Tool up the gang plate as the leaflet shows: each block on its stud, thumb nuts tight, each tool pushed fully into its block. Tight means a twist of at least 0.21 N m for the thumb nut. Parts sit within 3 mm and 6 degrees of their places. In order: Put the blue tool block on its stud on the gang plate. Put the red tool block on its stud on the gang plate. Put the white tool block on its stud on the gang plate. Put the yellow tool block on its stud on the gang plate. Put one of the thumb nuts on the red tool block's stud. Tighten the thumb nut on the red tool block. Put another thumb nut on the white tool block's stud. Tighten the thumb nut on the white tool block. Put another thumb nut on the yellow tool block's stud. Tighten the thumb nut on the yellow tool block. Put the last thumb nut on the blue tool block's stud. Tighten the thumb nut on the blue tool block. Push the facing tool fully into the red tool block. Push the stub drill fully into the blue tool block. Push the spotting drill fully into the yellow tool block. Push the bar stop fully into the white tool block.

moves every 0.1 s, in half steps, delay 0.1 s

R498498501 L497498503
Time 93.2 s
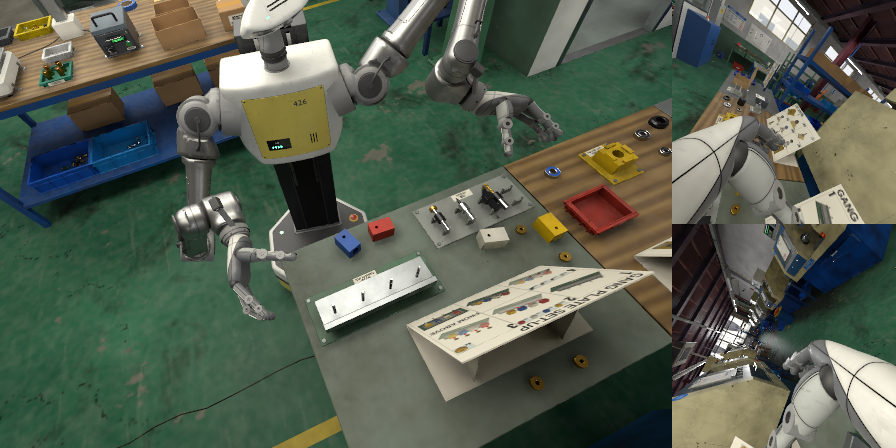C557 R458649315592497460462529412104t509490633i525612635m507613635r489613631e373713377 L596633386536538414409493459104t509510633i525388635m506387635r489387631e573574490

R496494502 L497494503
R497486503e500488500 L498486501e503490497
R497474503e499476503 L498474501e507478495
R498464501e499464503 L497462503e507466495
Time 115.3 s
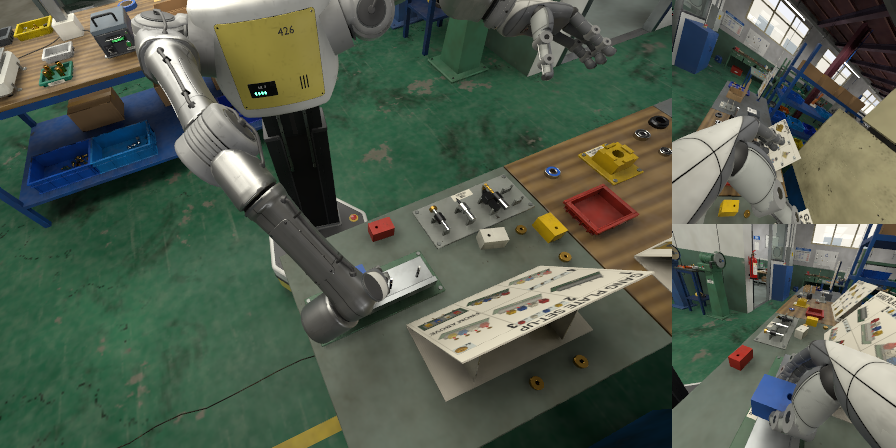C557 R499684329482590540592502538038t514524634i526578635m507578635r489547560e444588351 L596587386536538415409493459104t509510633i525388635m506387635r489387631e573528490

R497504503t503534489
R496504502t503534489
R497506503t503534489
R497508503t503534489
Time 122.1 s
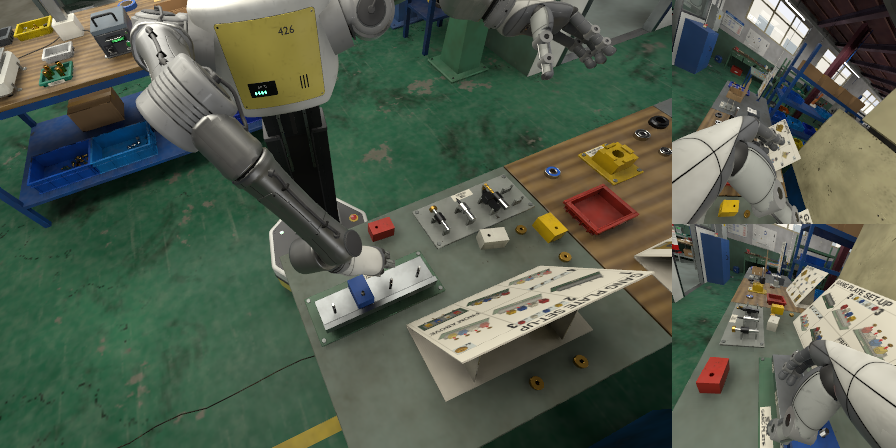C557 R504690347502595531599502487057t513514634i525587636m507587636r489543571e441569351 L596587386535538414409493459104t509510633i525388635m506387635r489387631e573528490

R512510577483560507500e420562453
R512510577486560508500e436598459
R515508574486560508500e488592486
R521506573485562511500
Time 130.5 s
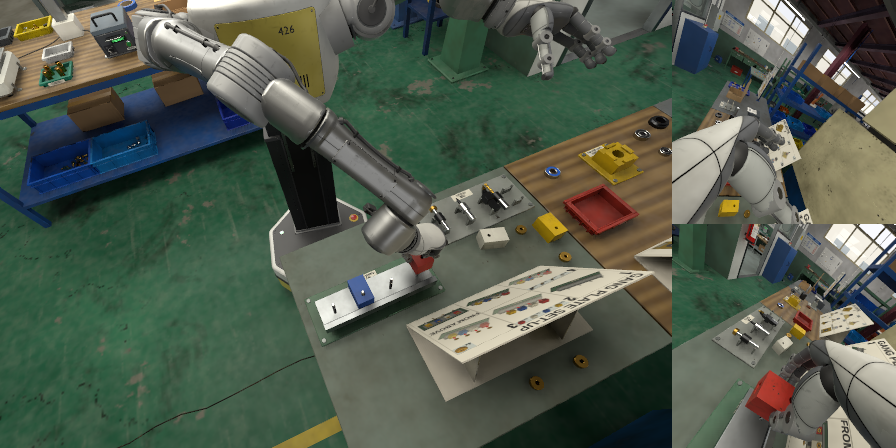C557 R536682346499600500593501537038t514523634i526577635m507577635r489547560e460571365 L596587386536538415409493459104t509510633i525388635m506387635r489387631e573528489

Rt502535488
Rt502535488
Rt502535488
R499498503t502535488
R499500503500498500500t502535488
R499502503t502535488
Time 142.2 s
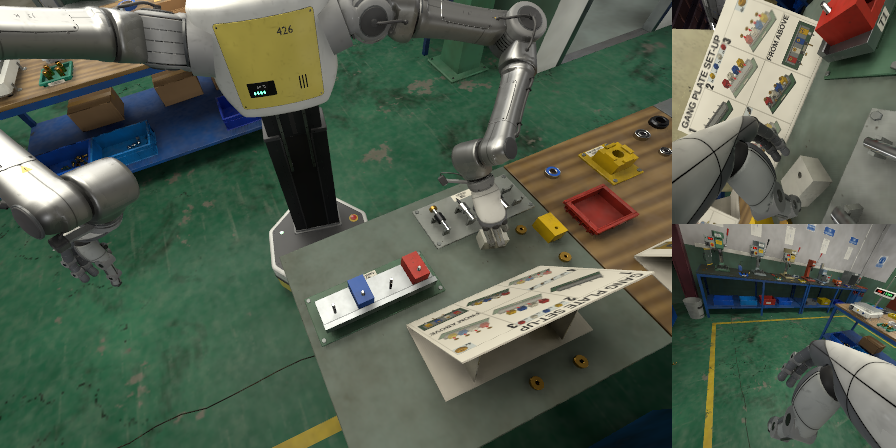C557 R375635316494593463405507532051t513517634i526584635m507584636r489543571e344543366 L592705373543590504492500600057t513486634i526413636m506413635r489457572e603617466

L512526502t500498500i500502500m500501500r500500499
L505514502t500502500i500499500r500500501
Lt499505500
L499500503
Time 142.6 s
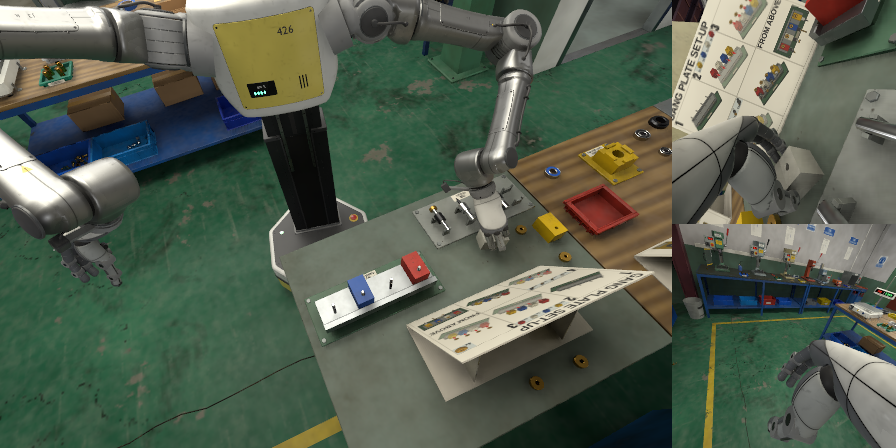C557 R375635316494593463405507532051t513517634i526584635m507584636r489543571e344543366 L595712373543590503492500600051t513482634i526415636m506415635r489457571e602621467

hold
Lt501496500i500504500m500504500
Lt501495500i500505500m500505500
Lt501495500i500505500m500505500
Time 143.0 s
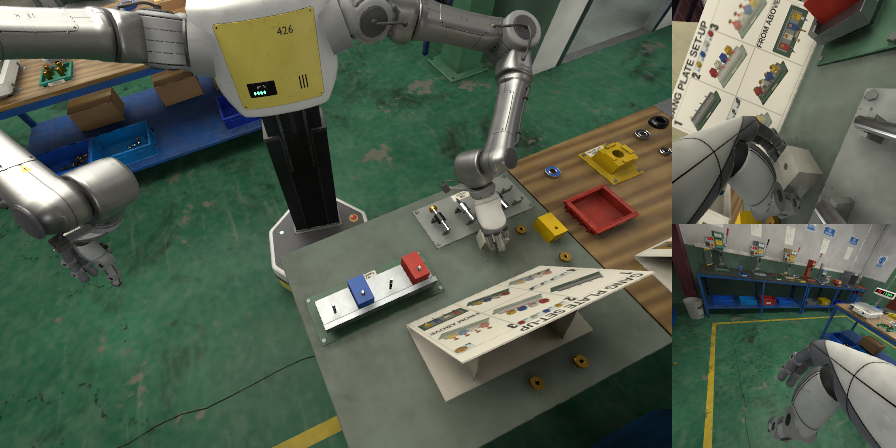C557 R375635316494593463405507532051t513517634i526584635m507584636r489543571e344543366 L595712373543590503492500600047t513481634i526418636m506418635r489457571e602621467

Lt501496500i500506500m500505500
Lt501497500i500506500m501500500
Lt500497501i500501500
Lt500495499i499504499m500504499
Lt501481496i499511498m499511497r500500497
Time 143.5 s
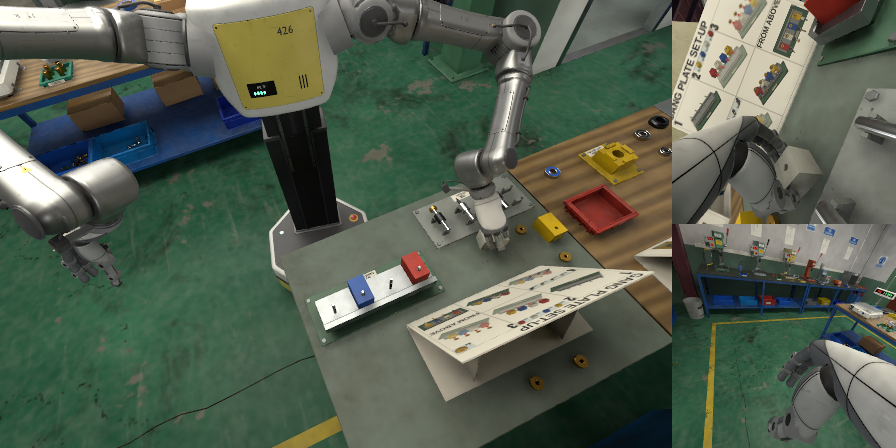C557 R375635316494593463405507532051t513517634i526584635m507584636r489543571e344543366 L595712373543590503492500600042t514478634i526420636m507419635r489457571e602621467

Lt503469490i498518495m499517494
Lt503467489i498519495m499517494r500500497
Lt503466489i498520495m500518494r500500497
Lt503466489r500500497
Lt503466489r500500497
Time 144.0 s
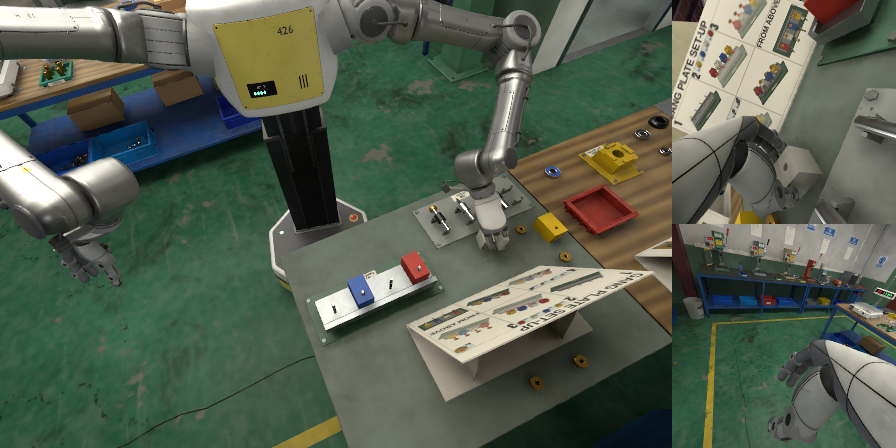C557 R375635316494593463405507532051t513517634i526584635m507584636r489543571e344543366 L595712373543590503492500600038t514476634i526422635m507422635r489457566e602621467

Lt503466488r500499497
Lt503466488r500499497
L496492502t503466488r500499497
L494484500500498500500t503466489r500499497
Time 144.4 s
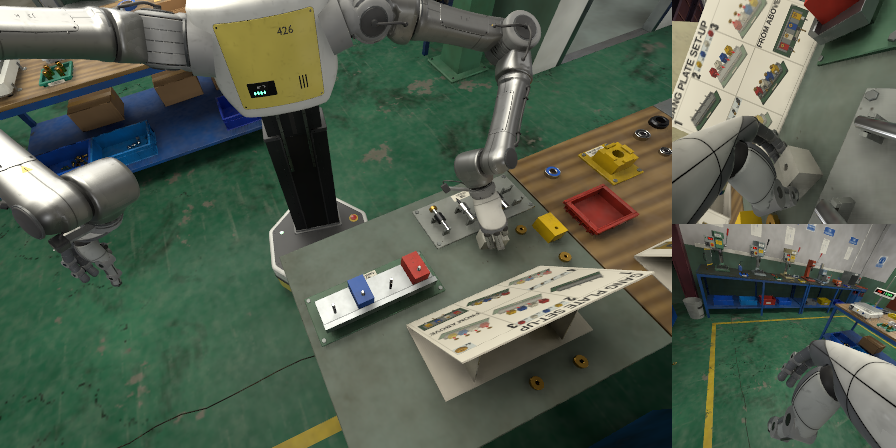C557 R375635316494593463405507532051t513517634i526584635m507584636r489543571e344543366 L595712374543590503492500600038t514476634i526422636m508422635r489455563e602621467

L482470492500488500500t503466488
L462454481500474500500t503466488r500499499
L442444470499460498500t503466488r500498499
L423436460501446497500t503466488
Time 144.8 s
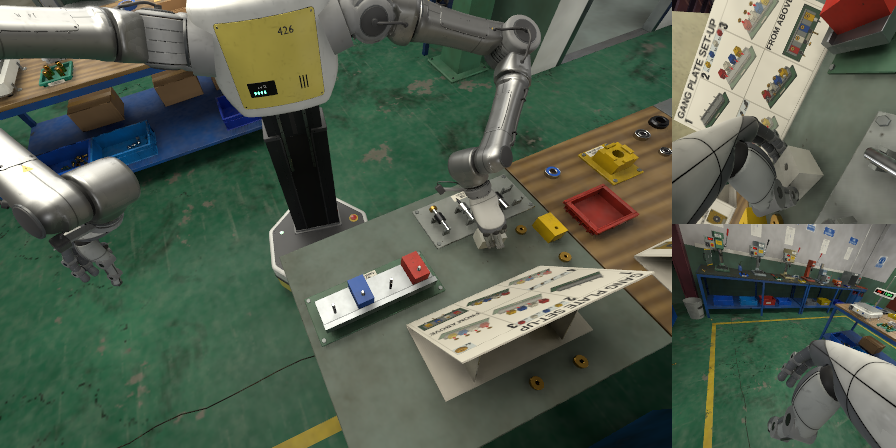C557 R375635316494593463405507532051t513517634i526584635m507584636r489543571e344543366 L590706371541591509479500598038t514476634i526422636m508422635r489454561e602623464

L413434456502438499500t503466488
R498500501 L410434455500436500500t503466488e455564363
L417440460500442500500t503466488e459528357
L430448466501452497500t503466488e466498365
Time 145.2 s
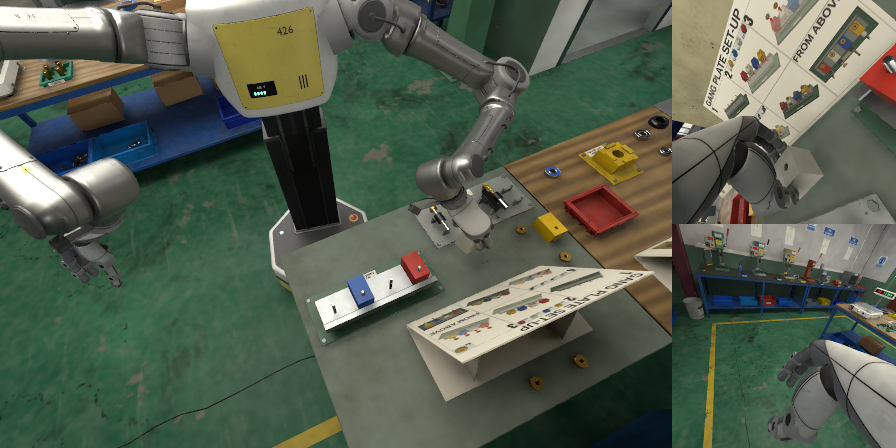C557 R375635315494593463405507532051t513517634i526584635m507584636r489543571e344543366 L573693363533591525439500580038t514476634i526422636m508422635r489453560e595637444

L439456471502460499500t503466489e482436360
L441458472502460499500t503466489e486376344
L443450471502454499500t503466489e473352343
L440446468502448499500t503465488e450368356
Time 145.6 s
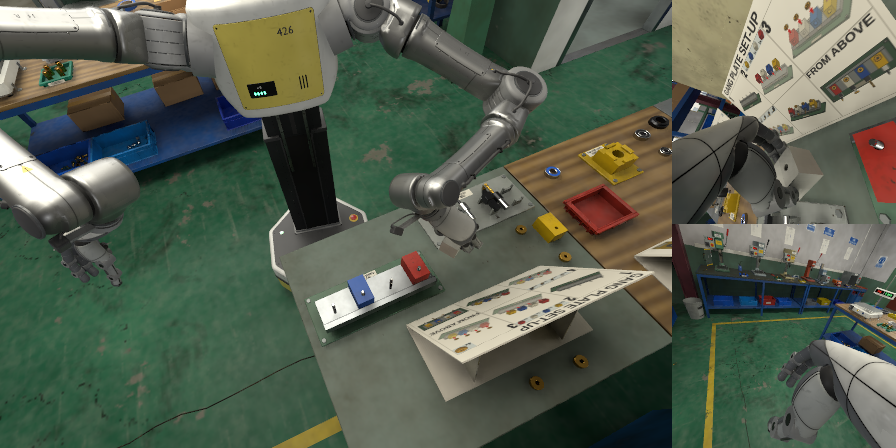C557 R375635316494593463405506532051t513517634i526584635m507584636r489543571e344543366 L557684356523591536416500554038t514476634i526422636m508422635r489453560e589618407

L431446463502442499500t503465488e430394371
L421452459500438500500t503465488e416414383
L411468456500436500500t503465488e410446401
L406488454501436502500t503465488e402478413
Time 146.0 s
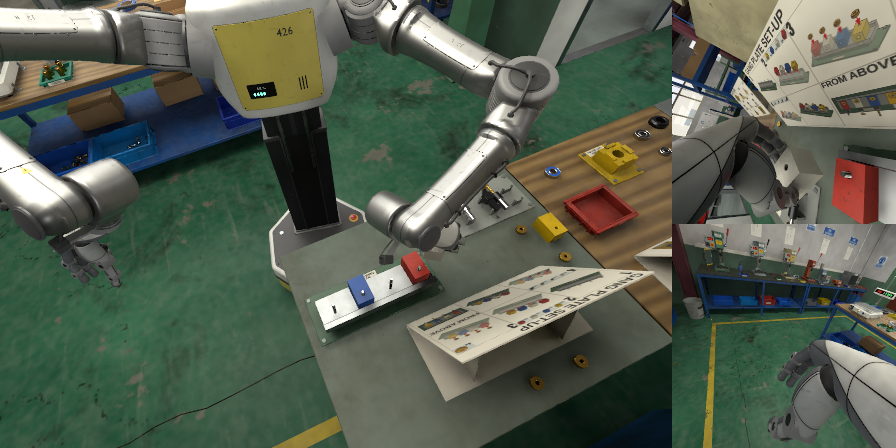C557 R375635315494593463405507532051t513517634i526584635m507584636r489543571e344543367 L541676348506591542401501513038t514476634i526422636m508422635r489453560e573600384

L406504454501436502500t503466488e400494424
L409512457500438500500t503465488e403500436
L425516466500450500500t503465488e418502453
L445520477498464501500t503465488e437506467
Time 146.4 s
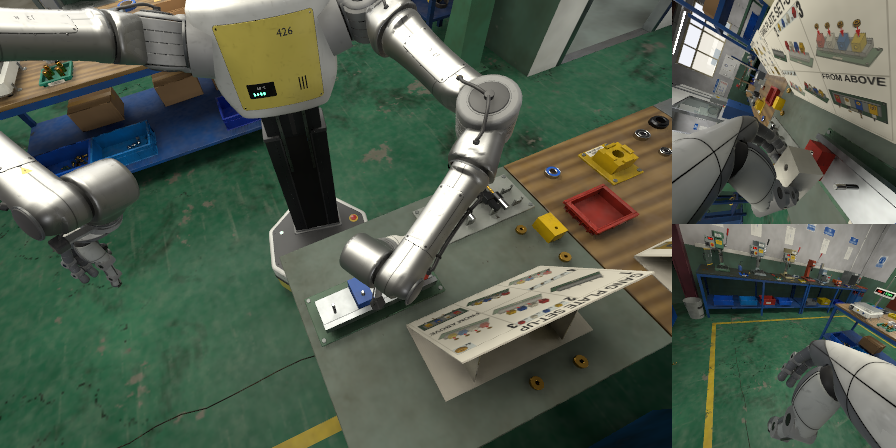C557 R375635315494593463405507532051t513517634i526584635m507584636r489543571e344543367 L523678340490590542404501474038t514476634i526422636m508422635r489453560e558600373

L471518488498480501500t503465488e460504482
L490512497498492501500t503465489e479500491
L501504502t503465488e489498494
Lt503465488
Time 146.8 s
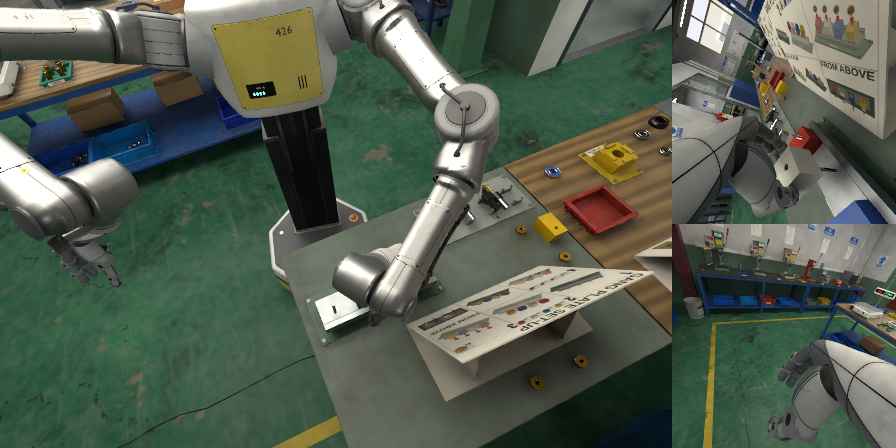C557 R375635315494593463405507532051t513517634i526584635m507584636r489543571e344543367 L517682337484590540408501462038t514476634i526422636m508422635r489453560e549600368

Lt503465488
L501496502t503465488
Lt503465488
Lt503465488
Lt503465488
Lt503465488
Lt503465488
Lt503465488
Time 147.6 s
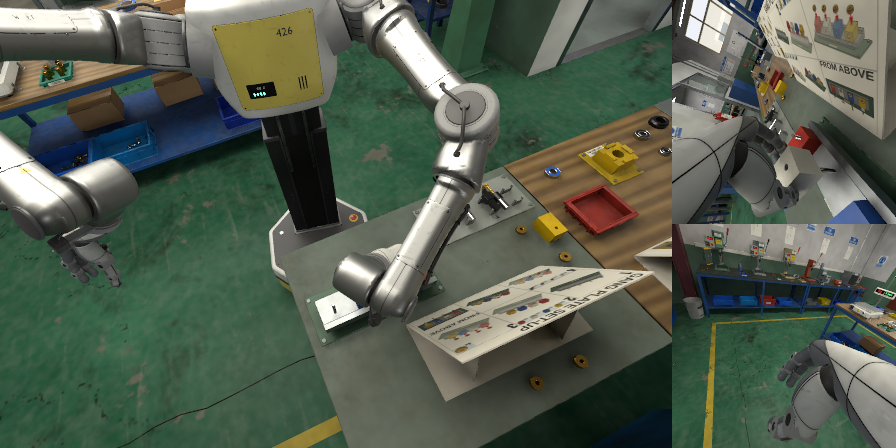C557 R375635315494593463405507532051t513517634i526584635m507584636r489543571e344543367 L517682337484590540408501462038t514476634i526422636m508422635r489453560e549600368

Lt503465488
L503496503t503465488
Lt503465488
Lt504465488
Lt504465488m498517495
Lt504465488
L502498504t504465488
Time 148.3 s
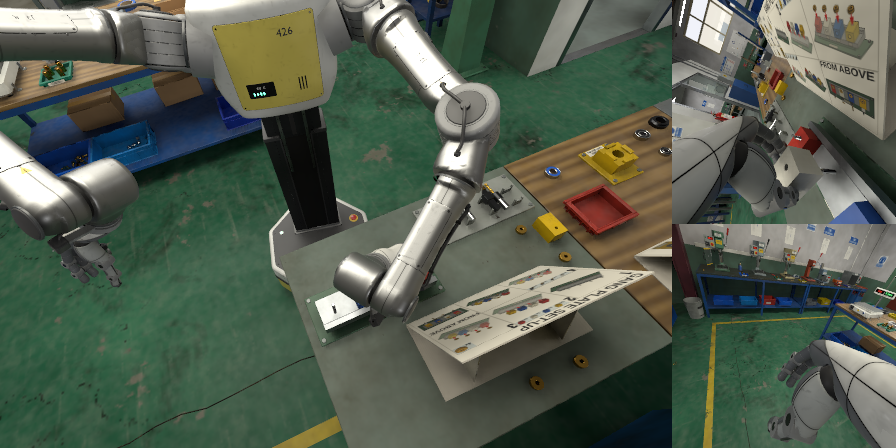C557 R375635315494593463405507532051t513517634i526584635m507584636r489543571e344543367 L517682337484590540408501462038t514476634i526422636m508422635r489453560e549600368

L502502504500498500500t504465488
L503504501500496500500t503465488e490498496
L503504501t503465488e486494493
L503504501500498500500t503465488e487492495
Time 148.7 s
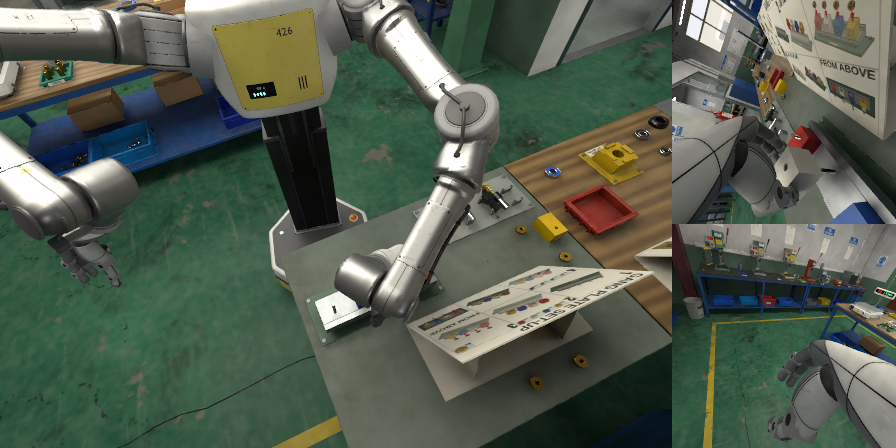C557 R375635315494593463405507532051t513517634i526584635m507584636r489543571e344543367 L517683337484590540408501460038t514476634i526422636m507422636r489453560e549600368

L502504504t503465488e490498496
L501502502t503465488e490498496
L502504504t503465488e486498493
L501504502t503465488e487498495
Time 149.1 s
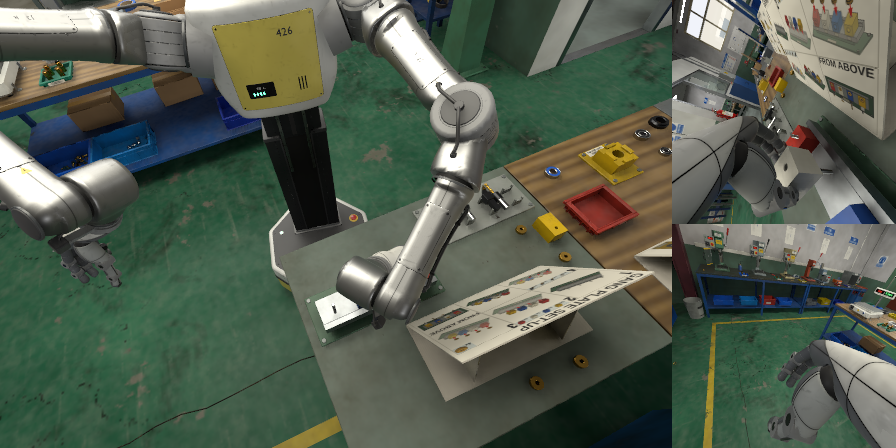C557 R375635315494593463405507532051t513517634i526584635m507584636r489543571e344543367 L517685337483590540409501459038t514476634i526422636m507422636r489453560e547598367

L502506504t503465488e490504496
L502508504t503465488
L503508503t503465488
L503508503t503465488
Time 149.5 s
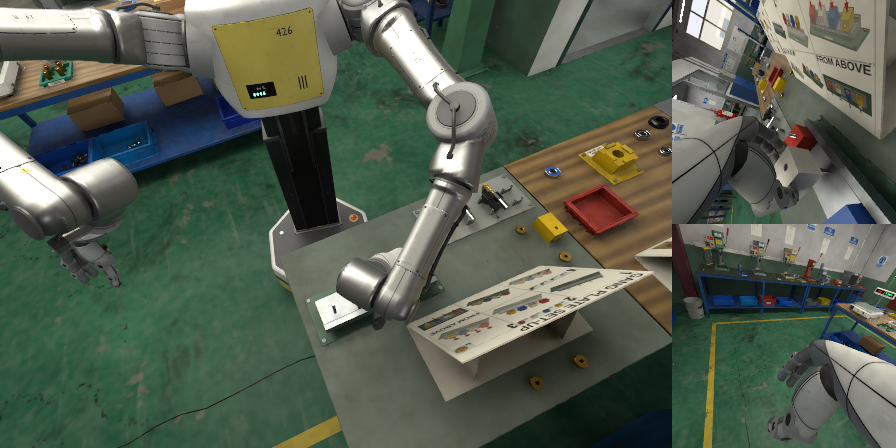C557 R375635315494593463405507532051t513517634i526584635m507584636r489543571e344543367 L517687337483590540409501460038t514476634i526422636m507422636r489453560e546599367

L501508502t503465488
L499508503t503465488
L502506504t503465488
L502506504t503465488
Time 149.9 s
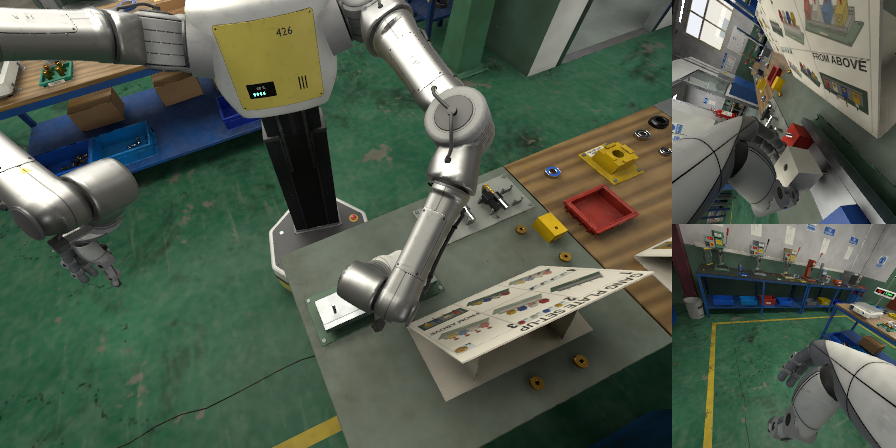C557 R375635315494593463405507532051t513517634i526584635m507584636r489543571e344543367 L517689337483590540409501460038t514476634i526422636m507422636r489453560e545600367

L502508504t503465488
L501508502t503465488
L501508502t503465488m500517494
L502508504t503465488
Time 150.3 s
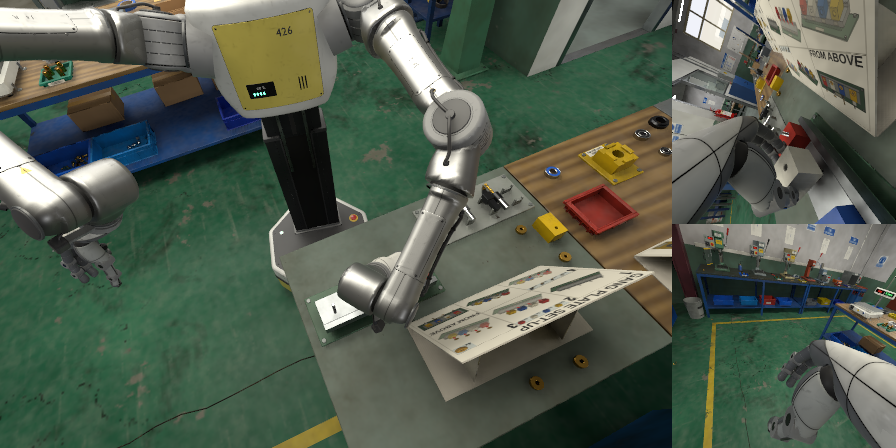C557 R375635315494593463405507532051t513517634i526584635m507584636r489543571e344543367 L517692337483590540409501460038t514476634i526422636m507422636r489453560e545601367

L502506504t502465488
L502506504t502465488
L502508504t502465488
L501508502t502465488
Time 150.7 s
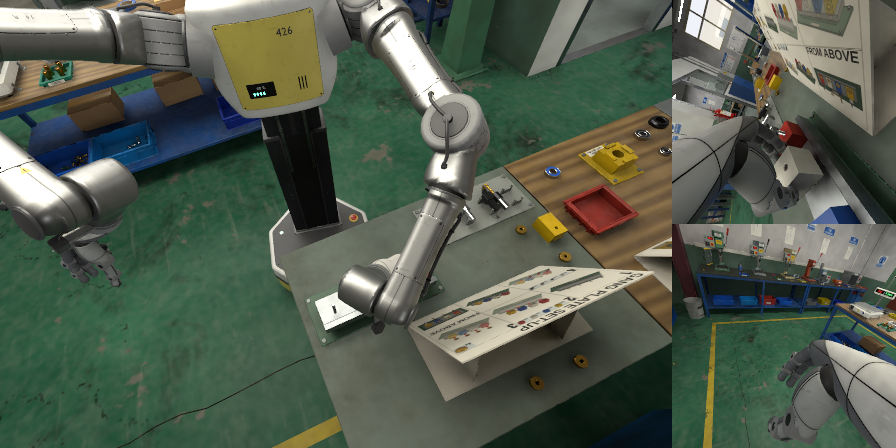C557 R375635315494593463405507532051t513517634i526584635m507584636r489543571e344543367 L517694337483590540409501459038t514476634i526422636m508422636r489453560e544603367

L501508502t502465488
L502506504t502465488
L502506504t503465488
L502508504t503465488
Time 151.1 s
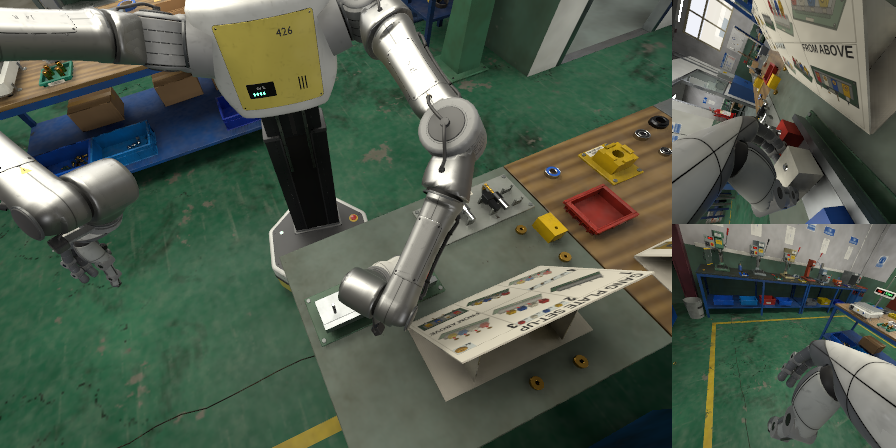C557 R375635315494593463405507532051t513517634i526584635m507584636r489543571e344543367 L517697337483590540409501459038t514476634i526423636m508422636r489453560e543605367

L502508504t503465488
L501508502t503465488
L502506504t503465488
L502504504t503465488
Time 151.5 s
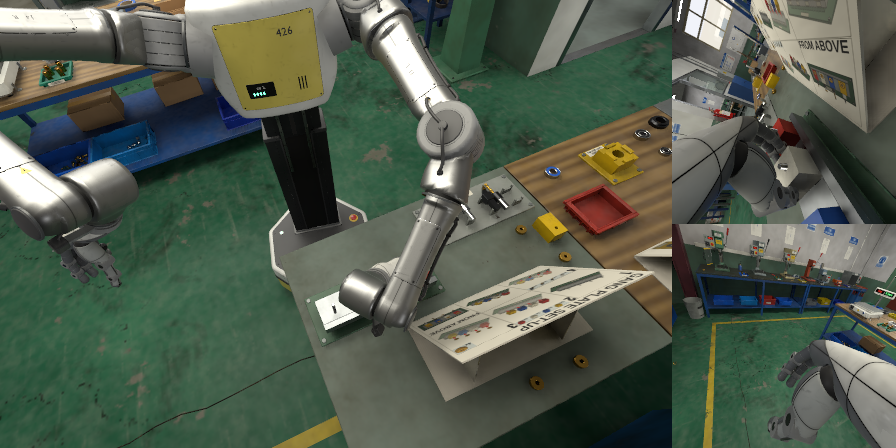C557 R375635315494593463405507532051t513517634i526584635m507584636r489543571e344543367 L517699337483590540409501460038t514476634i526422636m508422636r489453560e543606367

Lt503465488
Lt503465488
Lt503465488
Lt503465488
L501496502t503465488
Lt503465488
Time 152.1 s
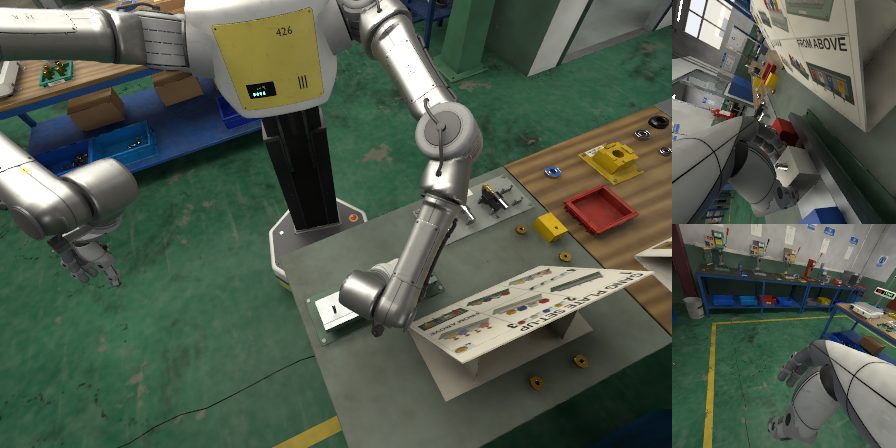C557 R375635315494593463405507532051t513517634i526584635m507584636r489543571e344543367 L517699337483590540409501460038t514476634i526422636m508422635r489453560e543607367

Lt503465488
Lt503465488
L502500504t502473493i498514497m499513496
Lt500491498i499505499m500505499
L502500504t500501500i500499500m500499500
hold
Li500499500m500499500
Lt500500499i500499500m500499500
Lt500502500i500497500m500497500
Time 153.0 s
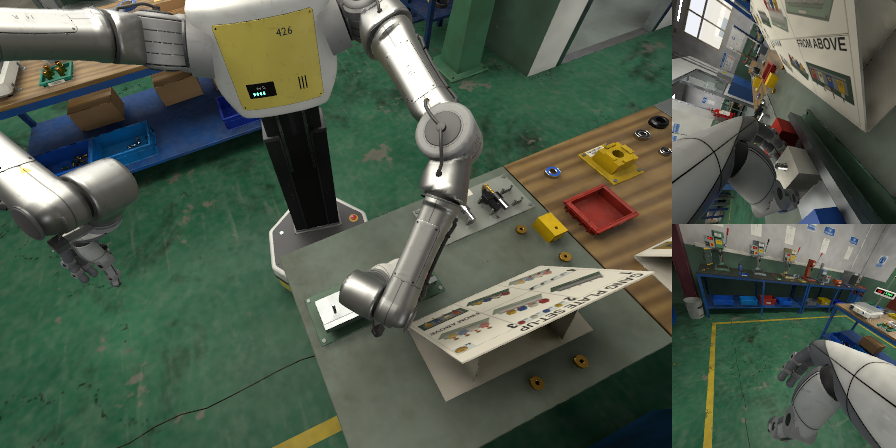C557 R375635315494593463405507532051t513517634i526584635m507584636r489543571e344543367 L517699337483590539409501460042t514479634i526420636m508420636r489453560e543607367

L502500504t499506500i500494500m500493500r500502503
Li500495500m499495500r500501505
Lt500502500i500498500m499499500r500501506
L501498502r500501506
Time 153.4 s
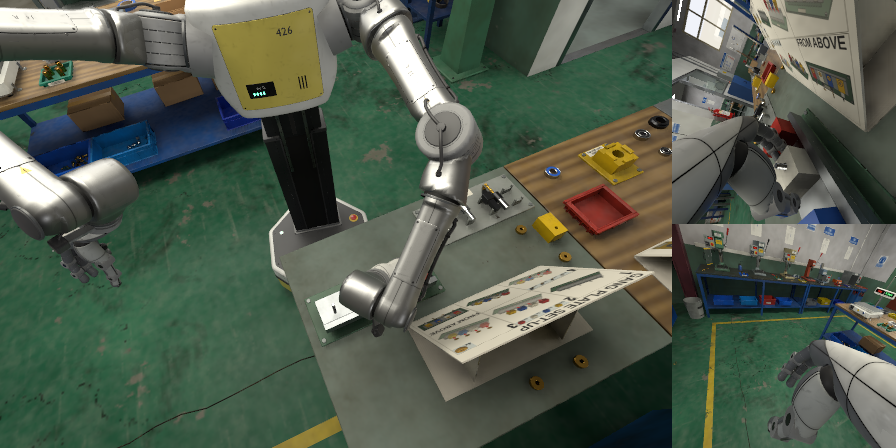C557 R375635315494593463405507532051t513517634i526584635m507584636r489543571e344543367 L517700338483590539409501460053t513484634i526415636m507414636r489454564e543607367

L501496502r500501505
L501492502r500502504
L502484504r500501503
L502470504
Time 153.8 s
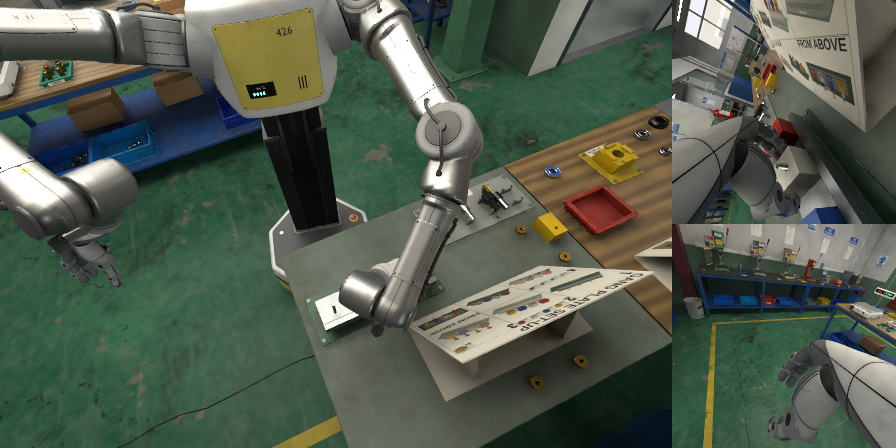C557 R375635315494593463405507532051t513517634i526584635m507584636r489543571e344543367 L517699337483590539409501460051t513483634i526415636m507416636r489456570e543607367

L506456504498500501500t500501501i499499500m500498500
L517444510496500500500t499503501i499497500m500496500
L531438518492500497500t500503500
L550440527490500496500i500498500
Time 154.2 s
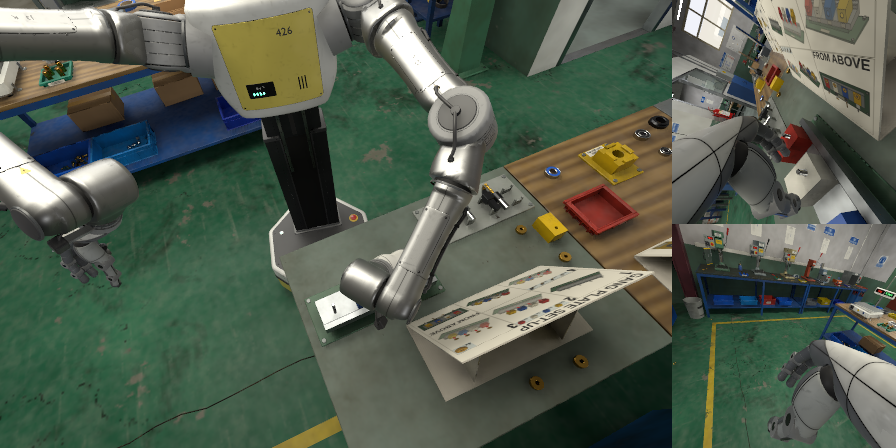C557 R375635315494593463405507532051t513517634i526584635m507584636r489543571e344543367 L519689338484591537409500460055t513485635i525414636m507413636r489456571e547600367

L566444536486500493500
L582460542484500492500
L591476547482500492500
L596496549482500492500
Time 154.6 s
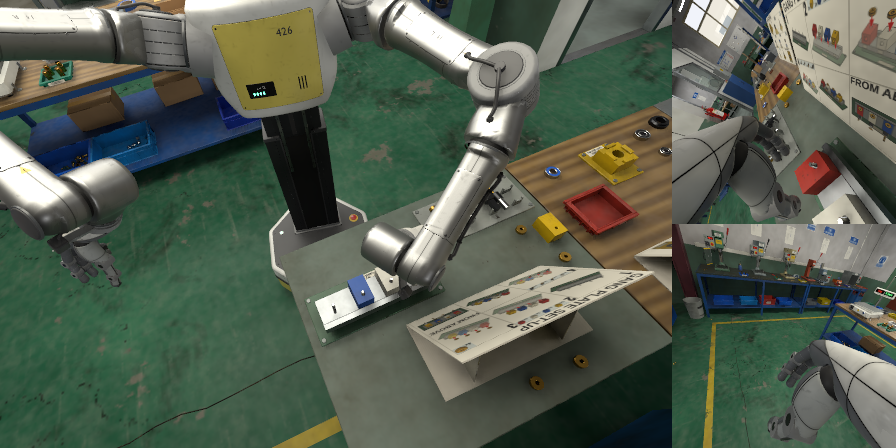C557 R375635315494593463405507532051t513517634i526584635m507584636r489543571e344543367 L534680345489596526408500460058t513486634i525413636m507412636r489456571e562587375

L598508549481500490500
L598516551481500490500
L598518551481500490500
L598520551481500490500e554484564
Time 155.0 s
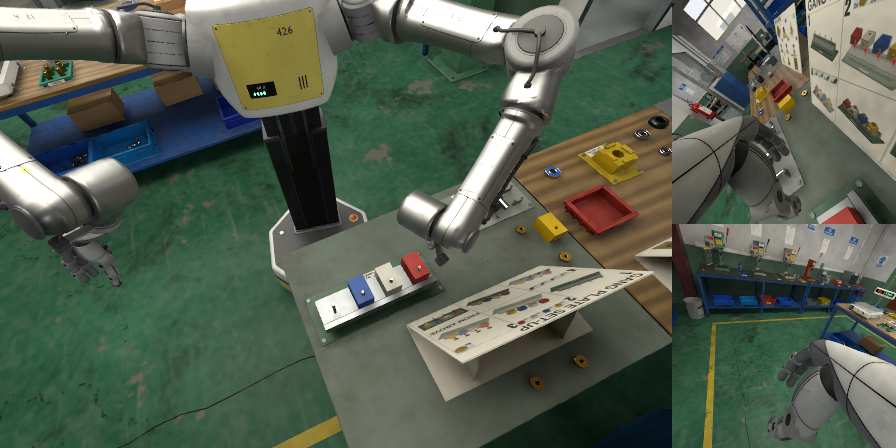C557 R375635315494593463405507532051t513517634i526584635m507584636r489543571e344543367 L558682356495599509408499460058t513486634i525413636m507412636r489456571e582581392

L598520551481500490500
L598518551479500491500
L597518551478500489500
L597518551480502489500
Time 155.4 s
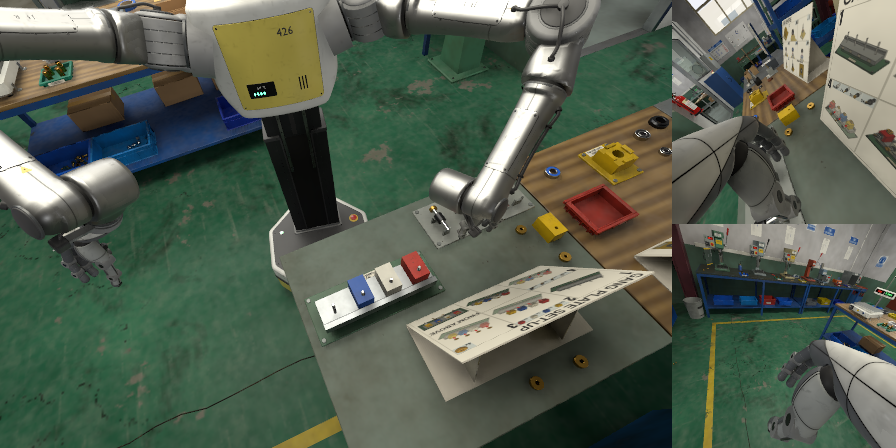C557 R375635315494593463405507532051t513517634i526584635m507584636r489543571e344543367 L577687364501600496408499460058t513486634i525413636m507412636r489456571e590579403

L598520551481500490500
L598520551479500491500
L597520551478500489500e528496569
L596518549478500489500e520498561
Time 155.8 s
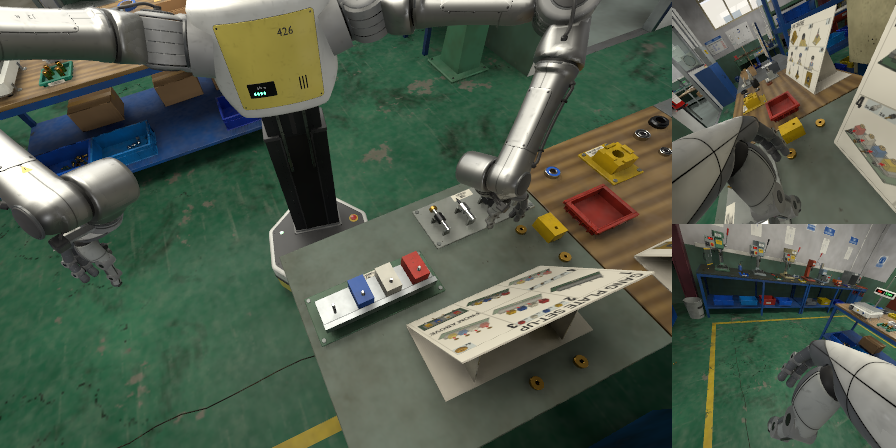C557 R375635316494593463405507532051t513517634i526584635m507584636r489543571e344543366 L601692375508598479408499461058t513486634i525413636m507412636r489456571e600578424

L598518549478500489500e518500560
L598520551479500491500e516506560
L596518549479500491500e513504553
L585516545481500490500
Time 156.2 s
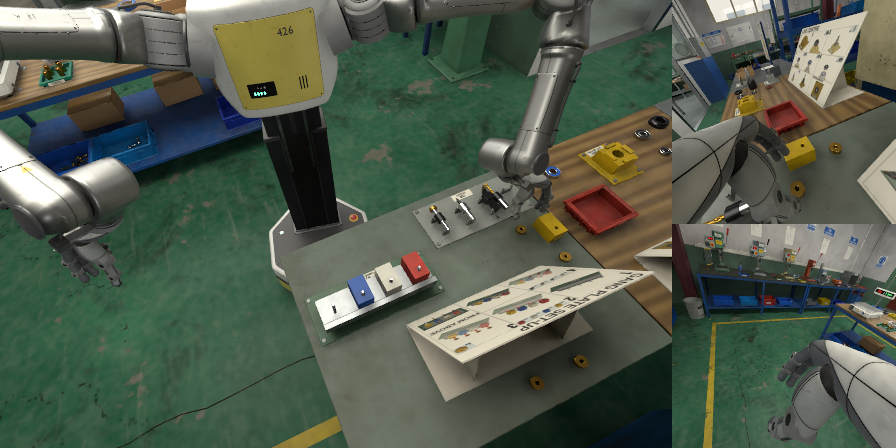C557 R375635316494593463405507532051t513517634i526584635m507584636r489543571e344543367 L622696384513593465408499462058t513486634i525413636m507412636r489456571e604578437

L572514538484500492500
L550510527489500494500
L533504517494500496500
L514500507497500497500
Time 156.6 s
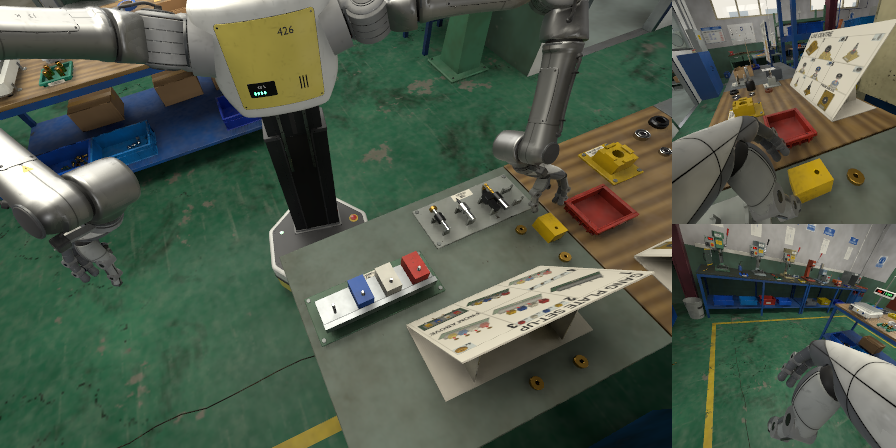C557 R375635316494593463405507532051t513517634i526584635m507584636r489543571e344543366 L634699390517589458407499462058t513486634i525413636m507412636r489456571e605579442

hold
hold
hold
hold
hold
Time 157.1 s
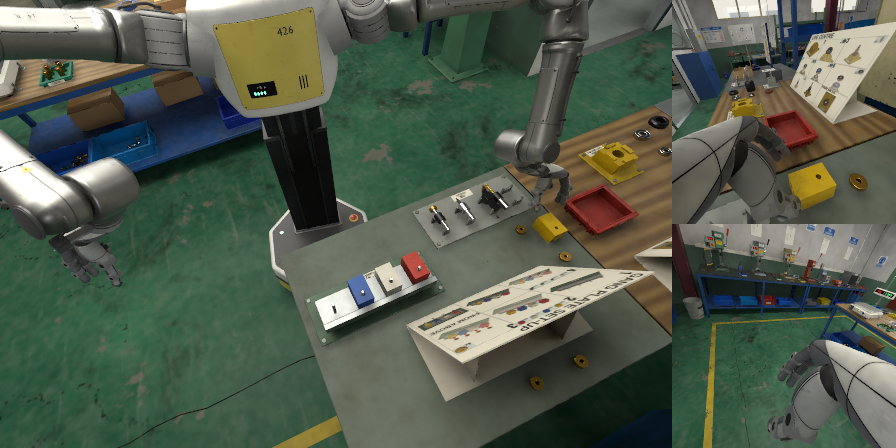C557 R375635316494593463405507532051t513517634i526584635m507584636r489543571e344543366 L635699390517588457407500462058t513486634i525413636m507412636r489456571e605580443

hold
L496496500
hold
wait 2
L501508493
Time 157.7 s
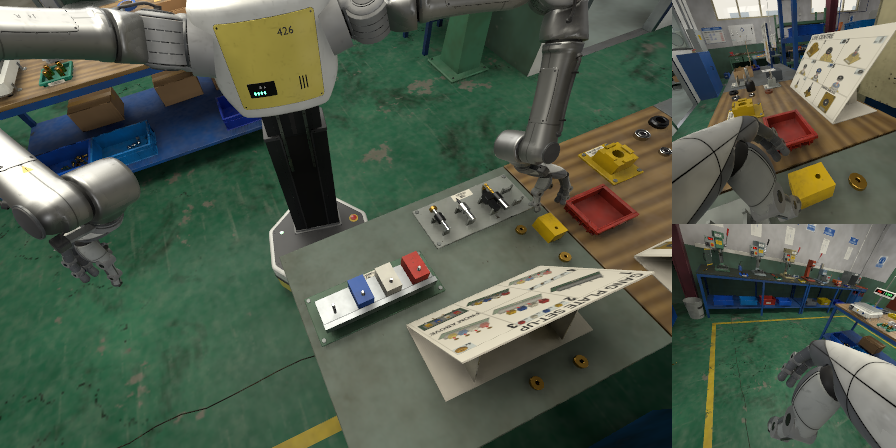C557 R375635315494593463405507532051t513517634i526584635m507584636r489543571e344543366 L635699390517588457407500462058t513486634i525413636m507412636r489456571e605580443

L506518483
L509532470
L512542465t500498500i500502500m500502500
L511544468t500495500m500503499
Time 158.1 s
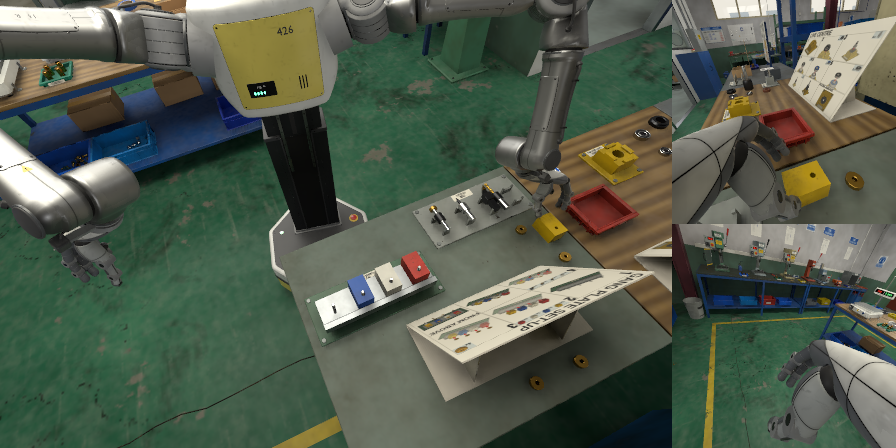C557 R375635316494593463405507532051t513517634i526584635m507584636r489543571e344543366 L636703386517588457407500462058t513486634i525413636m507412636r489456571e604583438

L508536477t500498500i500501500m500502500
L504522490
L501510497e494512479
hold
